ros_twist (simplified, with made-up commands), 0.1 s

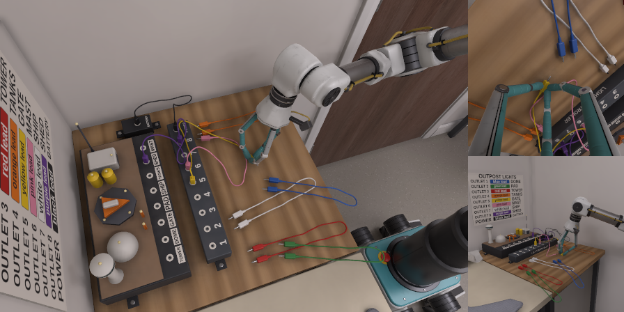R 526 -369 19, 29 11 -95, 91 28 31, 6, tips 0 -13 199, 5 6 198, -5 6 198. Base. Camera 756 39 802, -20 -47 -86, -95 32 5

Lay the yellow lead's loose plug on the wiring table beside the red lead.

twist: {linear: {x: 0.017, y: 0.016, z: 0.002}, angular: {x: -0.02, y: 0.04, z: -0.22}}
gripper: {position: 0.000}
thumb: {thumb_x: 0.000, thumb_y: 0.000, thumb_z: 0.000}
index: {index_x: 0.000, index_y: 0.000, index_z: 0.000}
middle: {middle_x: 0.000, middle_y: 0.000, middle_z: 0.000}
cmd_vel: {linear: {x: 0.000, y: 0.000}, angular: {z: 0.00}}
